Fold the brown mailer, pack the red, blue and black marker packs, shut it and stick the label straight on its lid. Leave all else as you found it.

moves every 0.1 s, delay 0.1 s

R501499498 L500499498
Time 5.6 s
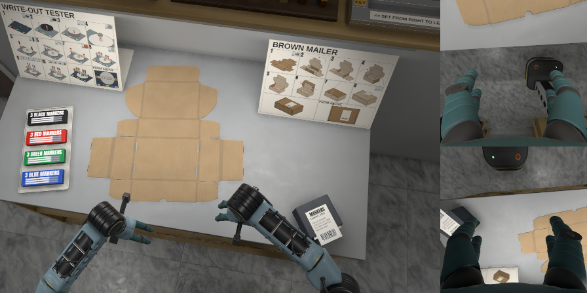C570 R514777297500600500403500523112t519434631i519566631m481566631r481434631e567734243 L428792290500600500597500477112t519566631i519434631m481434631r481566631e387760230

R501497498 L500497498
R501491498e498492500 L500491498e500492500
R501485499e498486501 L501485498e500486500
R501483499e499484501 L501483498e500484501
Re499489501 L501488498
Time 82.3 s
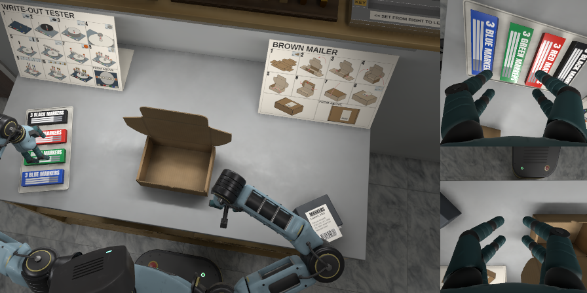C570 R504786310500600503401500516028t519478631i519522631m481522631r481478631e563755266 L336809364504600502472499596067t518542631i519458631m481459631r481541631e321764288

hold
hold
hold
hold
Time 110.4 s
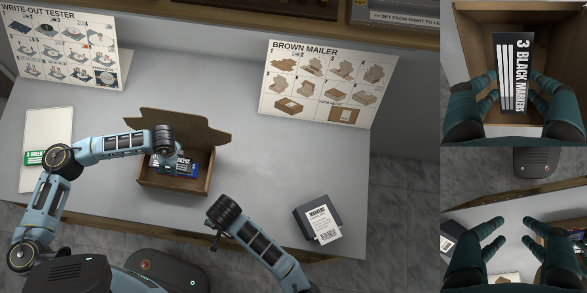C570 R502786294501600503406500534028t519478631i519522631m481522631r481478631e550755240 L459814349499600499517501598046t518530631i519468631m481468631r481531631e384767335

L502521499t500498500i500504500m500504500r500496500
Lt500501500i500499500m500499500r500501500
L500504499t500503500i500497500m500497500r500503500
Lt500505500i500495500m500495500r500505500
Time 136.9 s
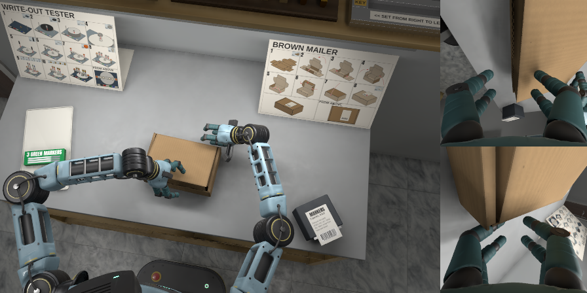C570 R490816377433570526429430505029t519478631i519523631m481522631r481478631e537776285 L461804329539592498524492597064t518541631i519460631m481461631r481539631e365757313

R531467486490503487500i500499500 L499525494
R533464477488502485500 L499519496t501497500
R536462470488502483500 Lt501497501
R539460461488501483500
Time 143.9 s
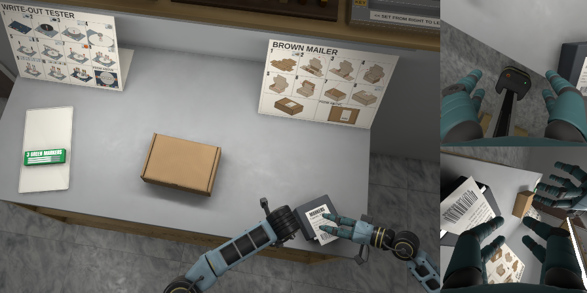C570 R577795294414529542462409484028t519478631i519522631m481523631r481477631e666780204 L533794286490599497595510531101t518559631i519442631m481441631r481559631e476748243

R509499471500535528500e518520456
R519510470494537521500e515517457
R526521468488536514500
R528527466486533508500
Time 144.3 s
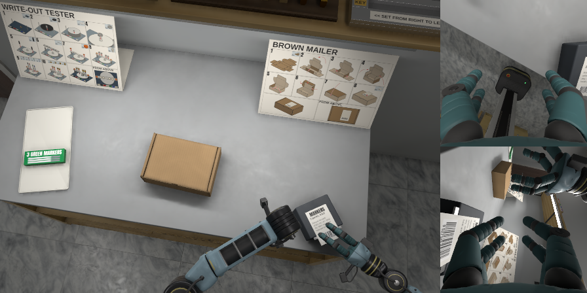C570 R580794287430505571486401493028t519478631i519522631m481523631r481477631e672785191 L533794286490599497595510531101t518559631i519442631m481441631r481559631e476748243

R527528466485529504500e509503470
R524527467485524501500e507501476
R519524472487518499500e505501481
R513517479490512498500
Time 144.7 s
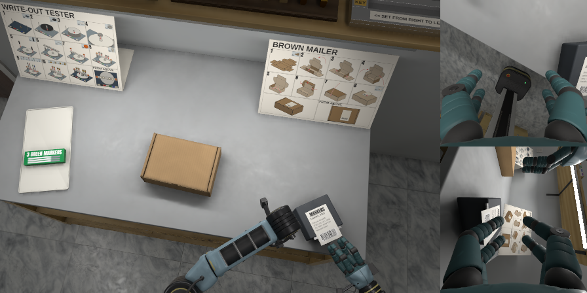C570 R589803277454514588492401511028t519478631i519522631m481523631r481477631e675785182 L533794286490599497595510531101t518559631i519442631m481441631r481559631e476748243

R507510487
hold
R501502497
hold
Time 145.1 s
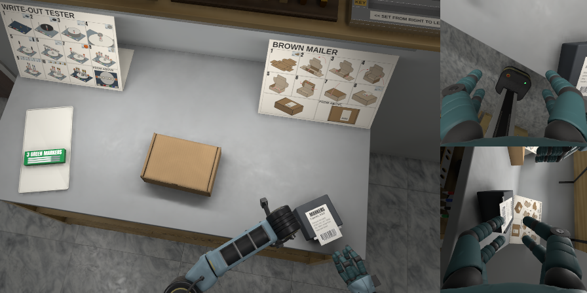C570 R591806273461521590492402519028t519478631i519522631m481523631r481477631e675785181 L533794286490599497595510531101t518559631i519442631m481441631r481559631e476748243

hold
hold
R496512507
R493523515
R489527523
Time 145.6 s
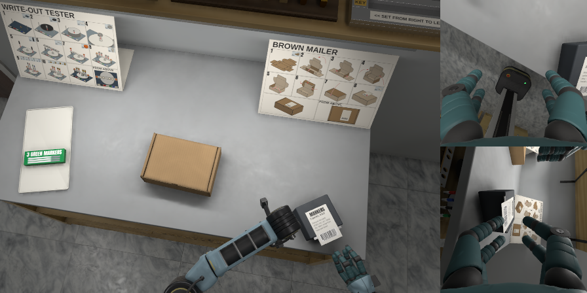C570 R591809275461521590492402519028t519478631i519522631m481523631r481477631e674787182 L533794286490599497595510531101t518559631i519442631m481441631r481559631e476748243

R488522526499501500500t500505500i500495500m500496500r500504500
R488513524
R491507519i500495500r500504500
R494502511500500500500t500505500i500495500m500496500r500504500
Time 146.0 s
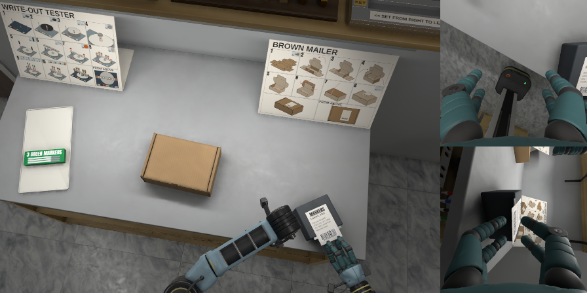C570 R587815283462521590492402520020t519482631i519518631m481519631r481481631e669794187 L533794286490599497595510531101t518559631i519442631m481441631r481559631e476748243

R497501505t500505500i500495500r500504500
Ri500495500m500496500r500504500
Rt500505500i500495500m500496500r500504500
Rt500505500i500495500r500504500
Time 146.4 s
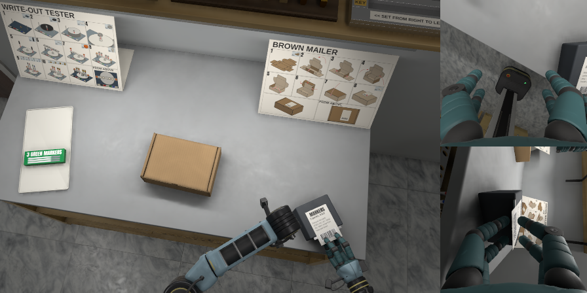C570 R587816284462521590492402519009t519487631i519513631m481515630r481485631e668794188 L533794286490599497595510531101t518559631i519442631m481441631r481559631e476748243

Rt500505500i500495500m500496500r500504500
Rt500505500i500495500r500504500
Rt500505500i500495500m500496500r500504500
R500498499i500496500m500496501r500504501
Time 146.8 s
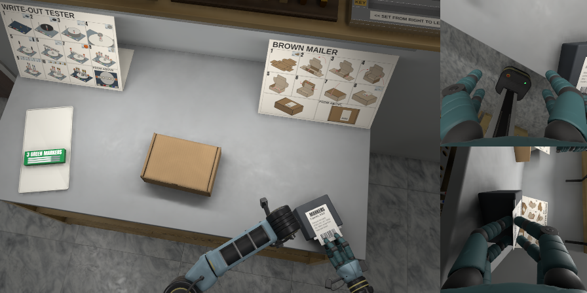C570 R587816284462521590492402519000t519493631i519508632m481511630r481490631e668794188 L533794286490599497595510531101t518559631i519442631m481441631r481559631e476748243

R500497499i500499500r500499501
R500492499501500500500t500501499m500496500r500498500
R500486499502500501500m500495500
R500475499504500501500t499505498i500492497m500495498r500507498
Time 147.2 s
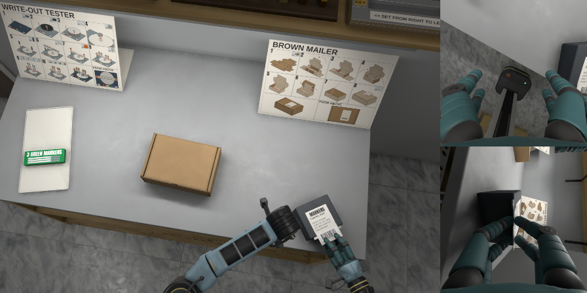C570 R587814284462520590492402519000t519493631i519508632m481507631r481489631e668794188 L533794286490599497595510531101t518559631i519442631m481441631r481559631e476748243

R500465499505500502500t499508497i500488495m500492496r500512496
R500457498t500509497
R499455499i500488495m500492496e507481509
R499465499t500507497r500508497
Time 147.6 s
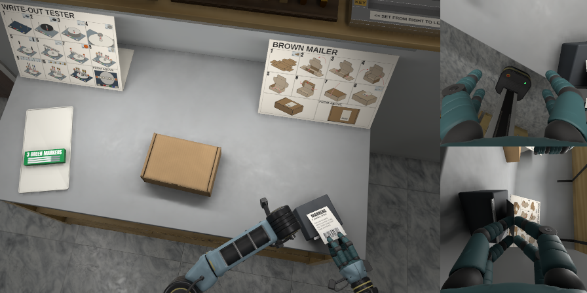C570 R587802284461516591494401515000t519495631i519507632m481506631r481493630e670790189 L533794286490599497595510531101t518559631i519442631m481441631r481559631e476748243

Rm500492496
Rr500507497
hold
hold
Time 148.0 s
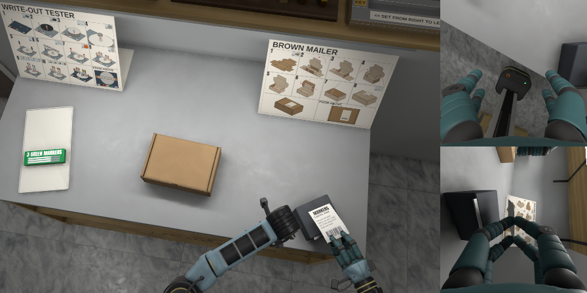C570 R587797284461516591494401515000t519495631i519507632m481506630r481493631e671787191 L533794286490599497595510531101t518559631i519442631m481441631r481559631e476748243

hold
hold
hold
B502504499
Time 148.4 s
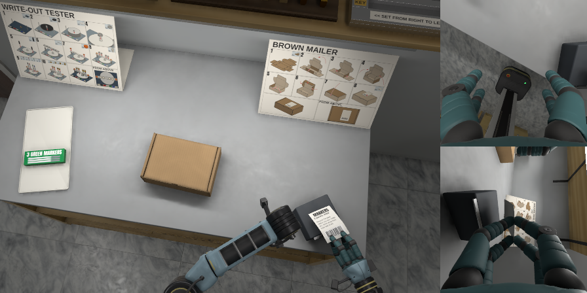C570 R587797284461516591494401515000t519495631i519507632m481506630r481493631e671787191 L533794286490599497595510531101t518559631i519442631m481441631r481559631e476748243

B505512499
B509521498
B512530497
B515538495
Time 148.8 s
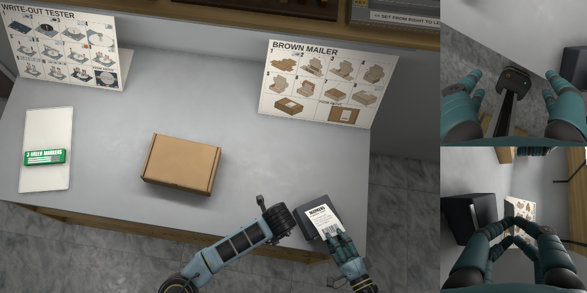C570 R581797288462516591494401515000t519495631i519507632m481506630r481493631e664788194 L526794290490599497595511530101t518559631i519442631m481441631r481559631e469748248

B518545494
B521551494
B523557494
B525561493
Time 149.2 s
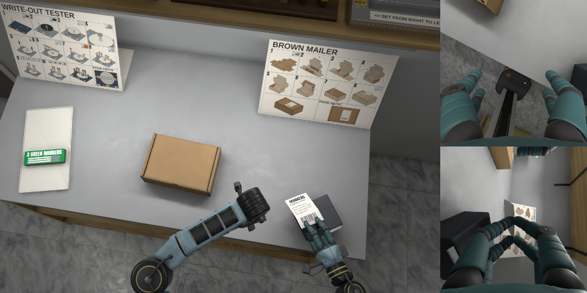C570 R563797298463516592494401515000t519495631i519507632m481506630r481493631e645787203 L509794301490599497595511529101t518559631i519442631m481441631r481559631e451748260

B527564492
B528566492
B528568492
B527567493
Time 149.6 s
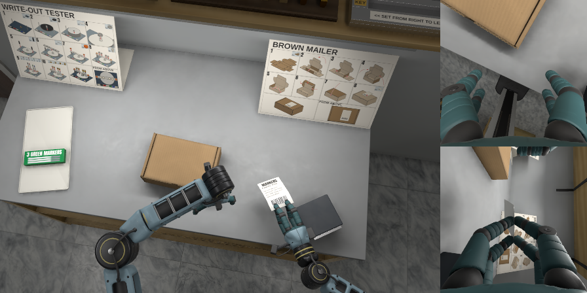C570 R540797312466516593495401515000t519495631i519507632m481506630r481493631e620787215 L486794316490599497596510526101t518559631i519442631m481441631r481559631e427748276

B527565493
B526562493
B524559493
B522554493
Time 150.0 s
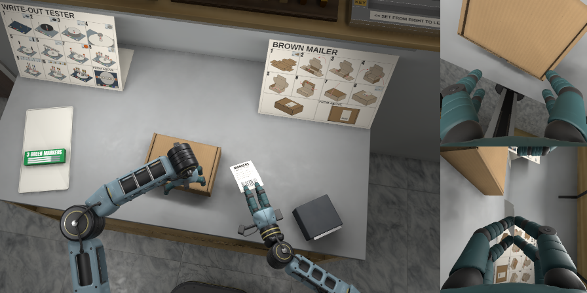C570 R518797326468516593495401515000t519495631i519507632m481506630r481493631e596787227 L464794331490599497596510524101t518559631i519442631m481441631r481559631e405748293

B520548494
B517541495
B514534497
B510526497
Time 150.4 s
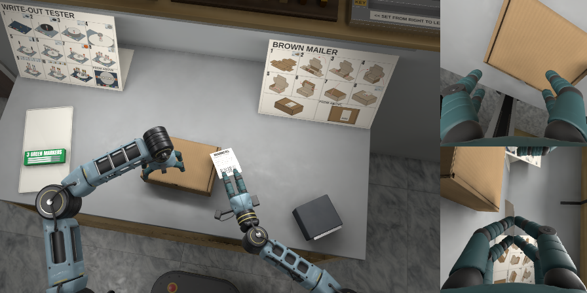C570 R503797336469516594495401515000t519495631i519507632m481506630r481493631e580787235 L450795342490599498597510523101t518559631i519442631m481441631r481559631e390748304

B507517498
Ri499488494m499493497
R502499498
hold
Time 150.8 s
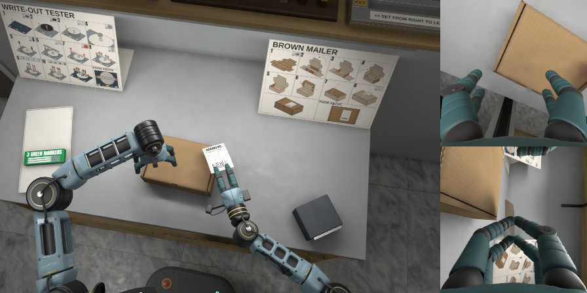C570 R500797338469516594495401515000t519495631i519507632m481506630r481493631e577787237 L446794344490599498597510523101t518559631i519442631m481441631r481559631e386748307

hold
hold
hold
hold
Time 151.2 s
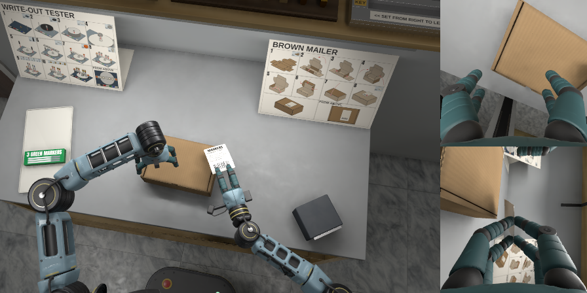C570 R500797338469516594495401515000t519495631i519507632m481506630r481493631e577787237 L447794344490599498597510523101t518559631i519442631m481441631r481559631e387748307

hold
R479492508496508500500 L499499508
R457486516491516500500 L497499517500499500500
R435484519486523499500e428527588 L495500525
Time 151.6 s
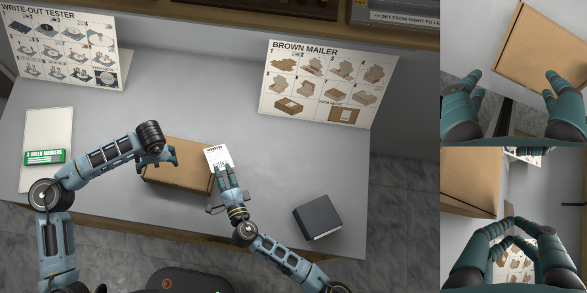C570 R497795340475518595497402518000t519495631i519507632m481506630r481493631e572790244 L447794346490599498597510523101t518559631i519442631m481441631r481559631e388748307

R424488514483527499500e404522592 L494500529
R420491504481529498500e388512584 L494499529500499500500
R422495495481529498500e381502567 L495498526501499500500
R435503491484526498500 L496498518
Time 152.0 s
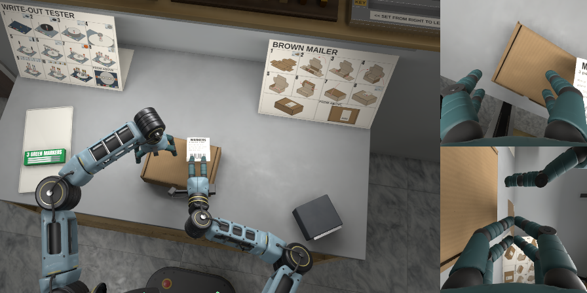C570 R474793345503536593504407536000t519495631i519507632m481506630r481493631e542796271 L445794355490599497596511524101t518559631i519442631m481441631r481559631e392748308

R450514491487521499500
R469521492
R484523491496507500500i499488495m499494497r499508497 L502501500
R493523490 L510509496
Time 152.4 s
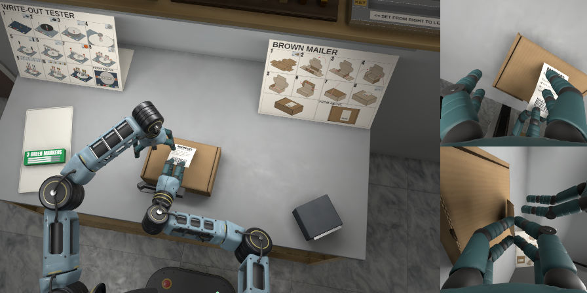C570 R462799342521546586511411545000t519495631i519507632m481506630r481493630e521796276 L444794358490599497596510524101t518559631i519442631m481441631r481559631e394748308

R497522489 L517518493
R498520489 L520527490
R499517489 L517532490
R499512492i499488494m499493497r499507497 L512533491
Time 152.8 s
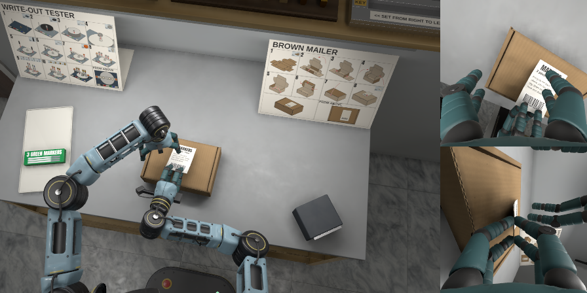C570 R461805339521547586511411545000t519495631i519507632m481507631r481494631e521800274 L449801356490599498596511524101t518559631i519442631m481441631r481559631e396751308

L508531492
L505527495
L503523497
L501515498
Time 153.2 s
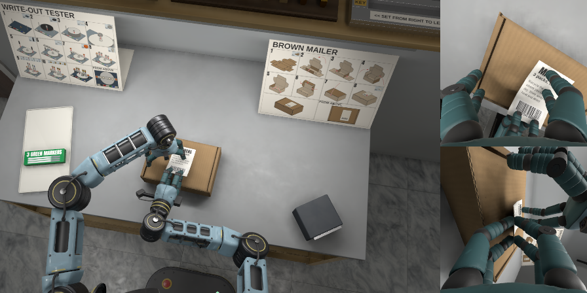C570 R460807338521547586511411545000t519495631i519507632m481507631r481494631e521800274 L451810355490599498596510524101t518559631i519442631m481441631r481559631e396755309

L500511498
hold
Lt501500500r500499500
Ri499488495m499493497r499507497
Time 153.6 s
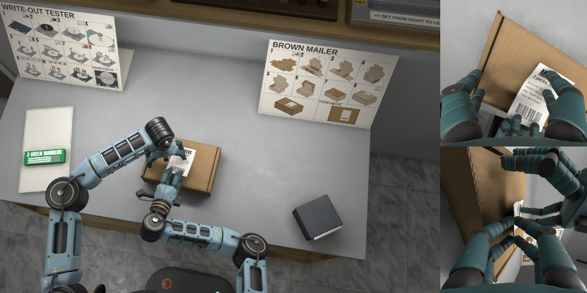C570 R460807338521546586511411545000t519495631i519507632m481507631r481494631e521800274 L451810355493600499597507525101t518559631i519442631m481441631r481560631e395756309

Ri499488495m499493497r499507497 L501508499r500498500
Rt501507497i499488495m499493497r499507497 Lt501501500
Ri499488494m499493497r499507496
Rt500505498i499491496m499495498r499505498
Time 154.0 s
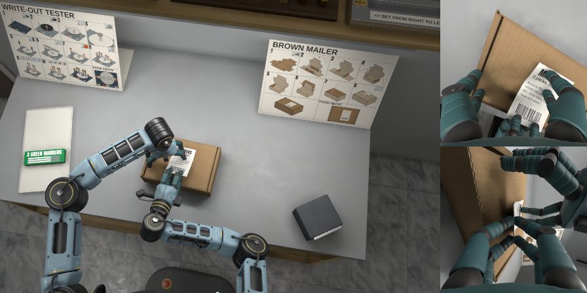C570 R460807338521546586511411545000t519495631i519507632m481507631r481494631e521800274 L451811355494600500597506525100t518558631i519442631m481441631r481559630e394756309

Rt500502499i500497499m500498499r500502499 Lr500498501
Rt500499500i500501500m500501500r500499500
R501497499t500497500i500503500m500503500r500497500 Lt501502500
R501496498t500495500i500505500m500505500r500495500
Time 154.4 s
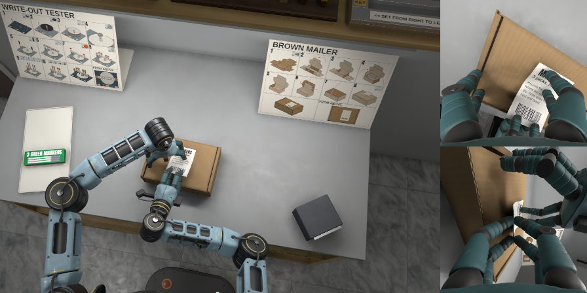C570 R460807338521546586511411545000t519493632i519508632m481508631r481492631e521800274 L451811355494600500597506525100t518558631i519442631m481441631r481559631e394756309

R500495497t500482499i500516499m500516500r500482500
R500495495t499475498i500520499m500519500r500474499
R499494492t499477496i500516499r500475497 Lr500498502
R498493488t500485496m500509500r500481497e499497502 Lt501503499
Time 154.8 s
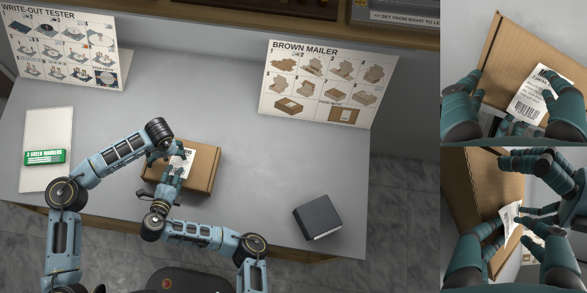C570 R461806338522546586511411545038t518470631i519525631m481524631r481471631e521800274 L452811355494600500597506524102t518559631i519442631m481441631r481559631e394756309

R496493483r500488497 L500505498
R494493478t500494500i500498500m500499500r500494500 L499502498t501501500
R494489473t500505502i500492499m500493499r500507501 L497502493r500498501
R499485469t500510501i500488497m500489498r500515500 L495502486t501499501
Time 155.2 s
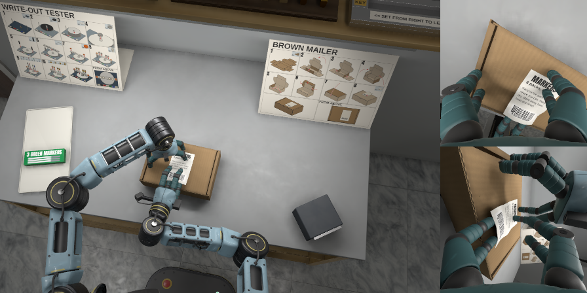C570 R460804333521546586511411544046t518464630i519526631m481526631r481463630e520800274 L452810354493600498597507523103t519561631i519442631m481441631r481560632e394756309

R522482470t500510500m500490498 L494502481t500499500
R547481473i500494498e542501493 L494503478t500498500r500498500
R568482478500500500500t501500500i500502500m500502500r500501500e562500486 L495503477i500501500m500502500
R578483482502500499500t500494501i500513502m500513502r500492501e572497480 L495503476t499494502i500507502m500508502r500492502
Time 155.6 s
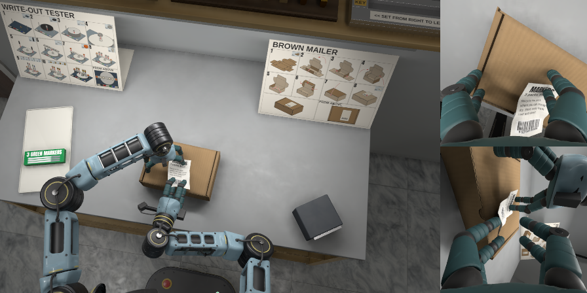C570 R470798325520546586511411545028t518473630i519517629m481517629r481476630e530800272 L450811348492600498597508524103t520561630i519442631m481441631r481561631e390756308

R581484488504501499500t500491501i500519502m500519502r500487501e575494472 L495503477m500508502r500491502
R580484494506501498500t500492501i500517502e576489464 L494503478i500504501m500504501r500493502
R580484500507501498500t500495500e575484456 L494503481t499498501i500500499m500499500r500496501
R576485505507501497500m500505500e570479452 L495504483t499502499i500494498m500494498r500501499
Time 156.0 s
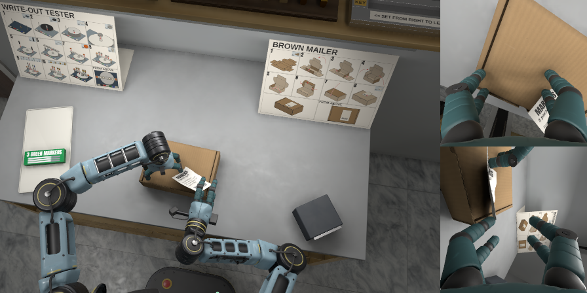C570 R495794323521542588510409541056t519463631i519535631m481535631r481465631e553798262 L449811342492600499597508525095t519558632i519447633m481447633r481556632e385755307

R555489505 L497504487r500503499
R532493503 L498505492r500503499
hold
Lt499498501m500499500r500501500
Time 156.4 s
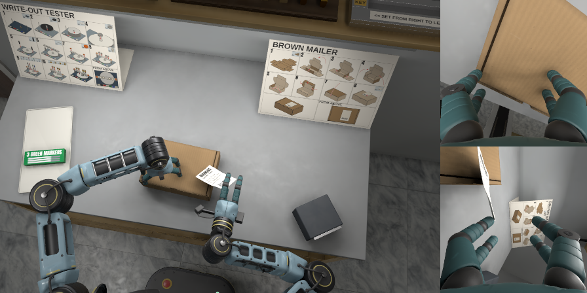C570 R509791324522538590509407537059t519461631i519537631m481537631r481464631e566793253 L448811340492600499596508525104t519562630i519442631m481442631r481560631e384756307

Rt500501500 Lt499497501
Lt499496501
hold
Rt500501500 Lt499495501
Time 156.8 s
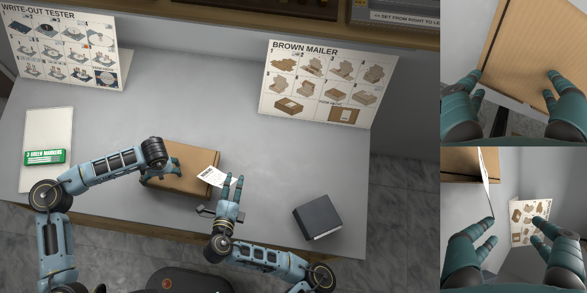C570 R509791324522538590509407537059t519462631i519537631m481537631r481464631e566793253 L448811340492600499596508525104t519561630i519441631m481441631r481560631e383756307

L498500497t499495502
L493482497t499494502
Rt499501500 L483461498r500499500
L462447500t499497501
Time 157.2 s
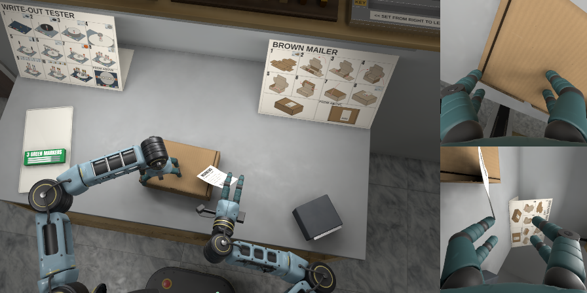C570 R509791324522538590509407537058t519463631i519537631m481537631r481464631e566793253 L446807339491600498596509525099t518556632i519441631m481441631r481560631e383754306

R499499498 L441447502t500502499
Rt500501500 L427455505
L420463509t501503499
L417471512
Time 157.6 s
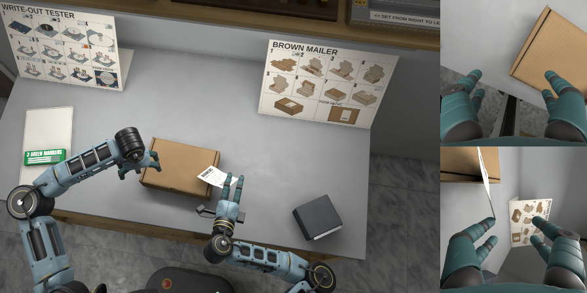C570 R509791324522538590509407537057t518464631i519537631m481537631r481464631e566793253 L427792341491600498597510524101t518558631i519441631m481441631r481559631e369749300

Rt501500500 L420478514
L440486510
L464492506
Rt500499500
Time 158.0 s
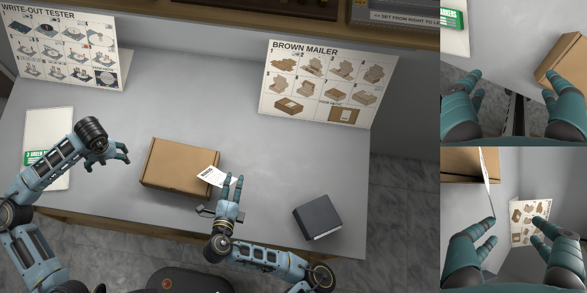C570 R508791324522538590509407537057t519464631i519537631m481537631r481464631e566793253 L407787345491600498597510524101t519559631i519441631m481441631r481559631e359749294

hold
hold
hold
hold
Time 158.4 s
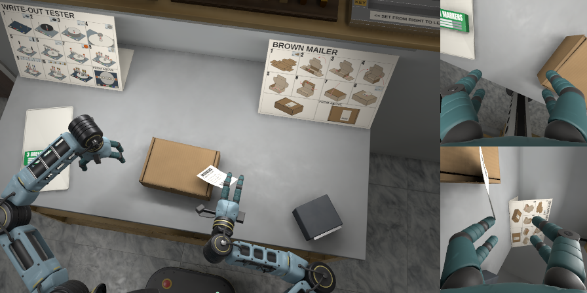C570 R509791324522538590509407537058t519463631i519537631m481537631r481464631e566793253 L405787345490599498596510524102t519559631i519441631m481441631r481559631e358749294

hold
L501500498
L502500498
hold
hold
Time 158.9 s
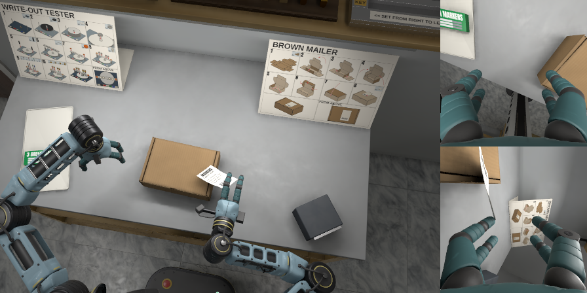C570 R509791324522538590509407537058t519463631i519537631m481537631r481464631e566793253 L406787345490599498596510524102t519559631i519441631m481441631r481559631e358749294

hold
hold
L513500494502495493500t500487500i500512500m500512500r500487500e497498497
L525500489504491486500
L535501484506488480500t500488500i500512500m500512500r500488500
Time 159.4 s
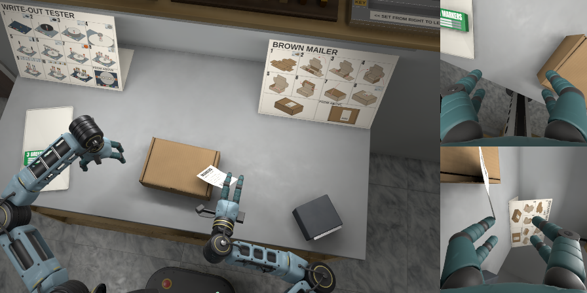C570 R509791324522538590509407537058t519463631i519537631m481537631r481464631e566794253 L407787344493600498596507526090t519553631i519446631m481446631r481553631e357749293

L539501483506486478500t500488500i500512500m500512500r500488500
L541501483506486477500t500488500i500512500m500512500r500488500
L541502484506486477500t500488500i500512500m500512500r500488500
L541502485507486476500t500488500i500512500m500512500r500488500
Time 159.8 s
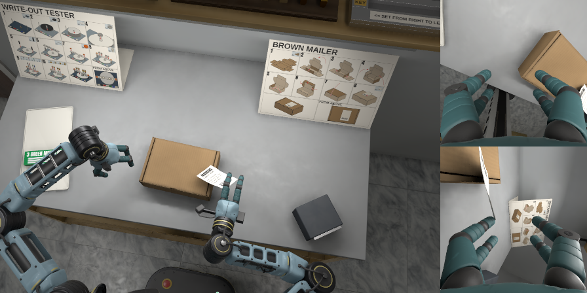C570 R509791324522538590509407537058t519463631i519537631m481537631r481464631e566794253 L420787340515599505590484540061t519537631i519460631m481460631r481539631e353752289

L541503485507485476500t500488500i500512500m500512500r500488500
L540502485507485476500t500488500i500512500m500512500r500488500
L540503486506486476500t500495500i500511500m500511500r500490500
L540503487506487477500t500496500i500505500m500505500r500495500
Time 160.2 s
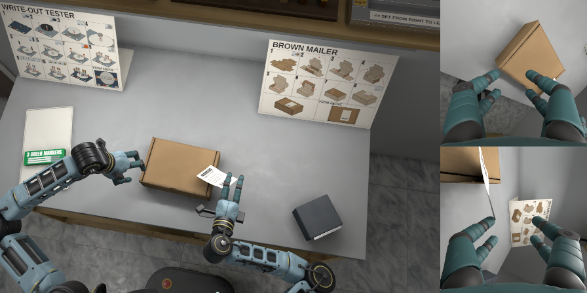C570 R509791324522538590509407537058t519463631i519537631m481537631r481464631e566794253 L433788336537592517576460551033t519523631i519474631m481473631r481526631e349755286

L541504488506487478500
L542503488506488480500t500494498i500506498m500506498r500494498
L543503489505489481500t500499500i500501500m500501500r500499500
L544503489505490483500i500501500m500501500r500499500e509504510
